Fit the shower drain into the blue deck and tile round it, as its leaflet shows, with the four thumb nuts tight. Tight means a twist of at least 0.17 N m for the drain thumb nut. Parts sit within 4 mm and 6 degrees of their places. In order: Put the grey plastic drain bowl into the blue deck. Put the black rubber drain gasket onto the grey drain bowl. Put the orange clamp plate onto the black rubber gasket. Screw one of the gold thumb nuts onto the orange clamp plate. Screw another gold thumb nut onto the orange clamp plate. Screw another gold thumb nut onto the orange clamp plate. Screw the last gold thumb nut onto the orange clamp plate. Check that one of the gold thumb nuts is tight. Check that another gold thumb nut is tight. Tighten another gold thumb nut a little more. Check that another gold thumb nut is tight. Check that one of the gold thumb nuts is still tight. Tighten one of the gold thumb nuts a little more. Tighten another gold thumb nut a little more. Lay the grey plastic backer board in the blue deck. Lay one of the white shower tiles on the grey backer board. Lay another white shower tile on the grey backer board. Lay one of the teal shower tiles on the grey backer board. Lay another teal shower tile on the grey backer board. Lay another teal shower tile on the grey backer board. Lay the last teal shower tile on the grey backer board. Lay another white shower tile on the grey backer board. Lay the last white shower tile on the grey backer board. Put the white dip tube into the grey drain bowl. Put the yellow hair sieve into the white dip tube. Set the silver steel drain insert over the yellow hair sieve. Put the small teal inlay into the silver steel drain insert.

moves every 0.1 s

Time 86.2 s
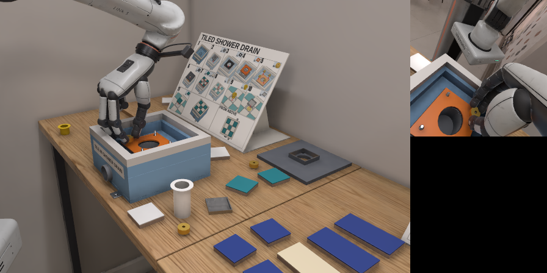C524 R453598472499600498417498444014t521548676i533584677m509584678r486560580l469559572e413502422

R500496499t499500500i500501500m501500500r500499500
Rt500499500i500502500m501501500r500499500
R499497499t500498500i500502500m500502499
R500498499501501500500t500498500i500502500m500502499
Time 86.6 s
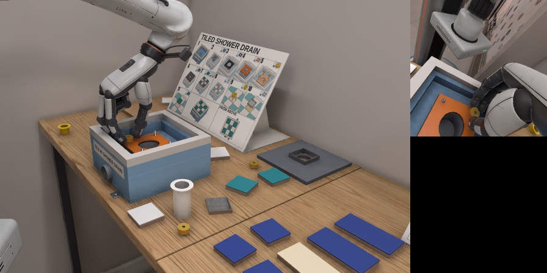C524 R453598472500600499411499455018t520547676i534586677m509586678r486560579l469559572e414501420

Rt501497500i500503500m500503500
R499499499500498500500t501499500i500502500m500502500
R498497499500481500500
R498494499500461500500m500502500r500500502l500499501
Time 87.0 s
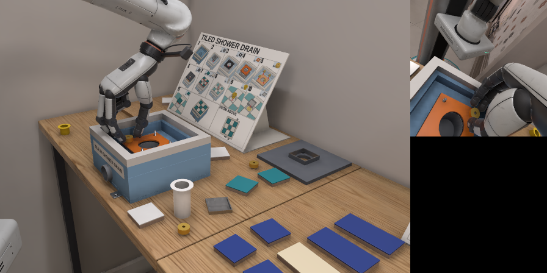C524 R453597472499600500416499446022t521545676i534588677m509587677r486560579l469559572e413501420

R498496500500449499500
R498499500500445499500m500504501
R498501500499444499500m500504501
R499501499498444499500
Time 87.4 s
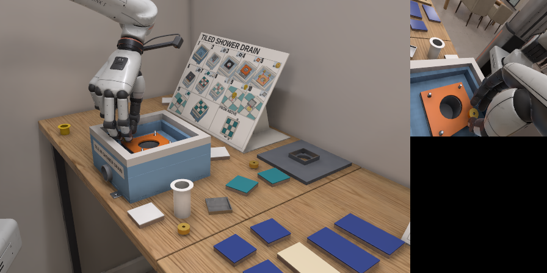C524 R453596472499600501480501402023t521545676i534588677m509590678r486559581l468558573e403498421

R499500500499444499500t500499500i500501500r500499503l500500503
R499499500499444499500r500499505l501499504
R499499500500444499500t500498501m500499500l502496506
R499499500500445498500i500501501r500497505l501498507
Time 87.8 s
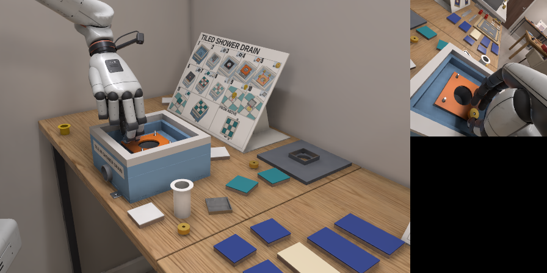C524 R453597472498600500559501419025t521544676i534589677m509591678r486558586l469557577e391490409

R498498499500444498500r500497505l500500505
R498498499501446499500r500498504l500501504
R499499499501448500500r500500503
R499499499501450499500r500501502l501500502
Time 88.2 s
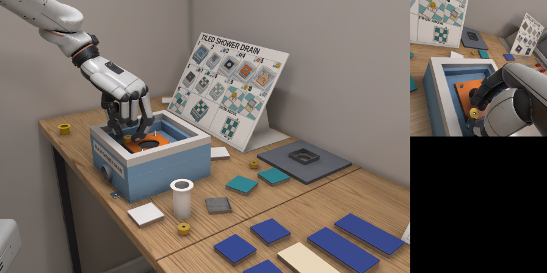C524 R453597472498600499599501488026t521543677i534590678m509590678r486556591l469556583e382485387

R498498499502455499500r500501502l501499501
R499498499502468499500r500501502l501499501
R500499500502478499500
R500499500501481499500
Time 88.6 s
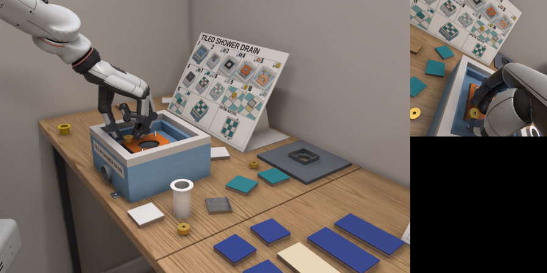C524 R452597472499600499592501540026t521543677i534590678m509590678r486557593l470555584e376485376

R500499499501482500500
R500499499501482500500
R500499499501482500500
R500499499501483500500
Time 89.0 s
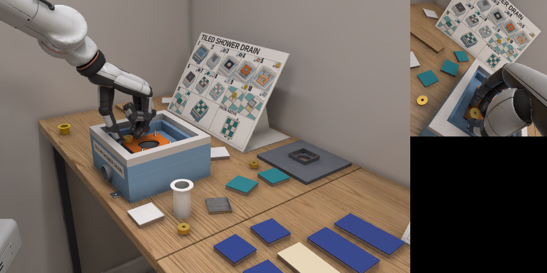C524 R452597472499600499577501564026t521543677i534590678m509590678r486557593l470555584e373486374

R501499500501485500500
R501499500501486500500
R500499499500485500500
R500500500500485500500
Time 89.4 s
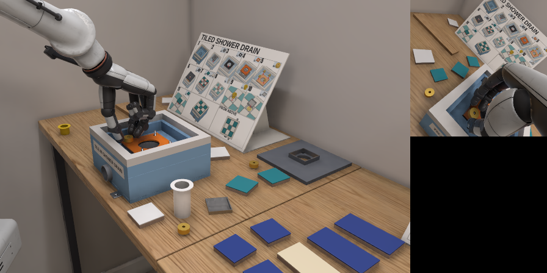C524 R452597472500600499560501580026t521543677i534590678m509590678r486557593l470555584e373486375

R500500500501486501500
R500500500501485501500
R500500500500482501500
R500500500500480500500
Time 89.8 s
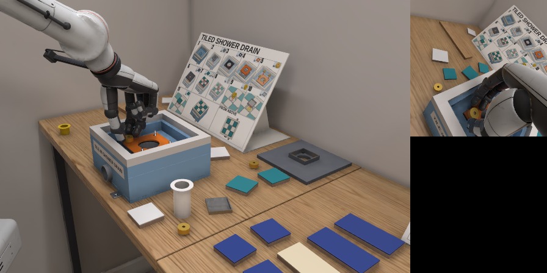C524 R452597472500600499539501592026t521543677i534590678m509590678r486557593l470555584e375485378

R501499500501479500500
R500499499501478501500
R500500500500477501500
R500501500499471501500
